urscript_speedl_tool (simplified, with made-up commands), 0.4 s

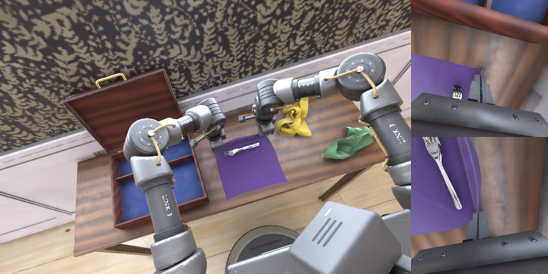R 117 855 492, -1 100 6, -26 -6 96, 2. L -80 856 439, -2 100 6, -25 -6 97, 2. Base. Camera 883, -13 86 49, 99 15 0

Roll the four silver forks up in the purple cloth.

right: speedl(in_tool([0.000, -0.045, -0.041, -0.43, 0.01, 0.00]), a=5)
right: rq_move(255)
left: speedl(in_tool([0.000, -0.044, -0.042, -0.43, -0.01, 0.00]), a=5)
left: rq_move(255)
set_base([0.000, 0.000, 0.000])
